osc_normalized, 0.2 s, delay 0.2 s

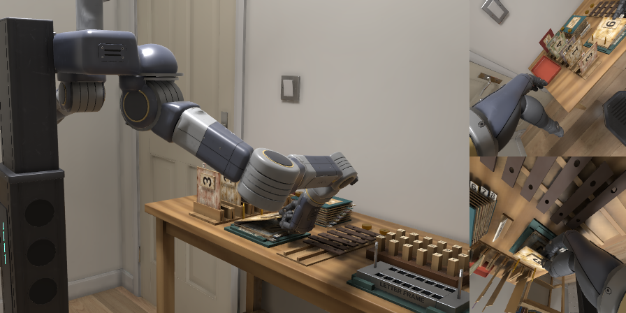R 466 -189 55, -9 98 -20, 0 -20 -98, 0, tips 16 40 123, 25 55 125, 10 55 125, -9 34 66, -21 41 52. L 307 276 259, -12 0 -99, -96 24 12, 96, tips 15 12 123, 21 -106 124, 4 -106 125, -13 -107 122, -28 -104 102. Base. Camera -396 -1170 443, 57 80 -18, 81 -58 2

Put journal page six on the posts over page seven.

[-0.002, -0.011, 0.001, -0.131, -0.011, 0.000, 0.56, -0.006, -0.064, 0.005, -0.004, 0.051, 0.000, 0.000, 0.060, -0.006, 0.001, 0.007, -0.002, -0.001, 0.000, 0.013, 0.000, 0.000, 0.000, 0.000, 0.000, 0.000, -1.00, 0.000, 0.000, 0.000, 0.000, 0.000, 0.000, 0.000, 0.000, 0.000, 0.000, 0.000, 0.000, 0.000, 0.000, 0.000, 0.000, 0.000, 0.000]
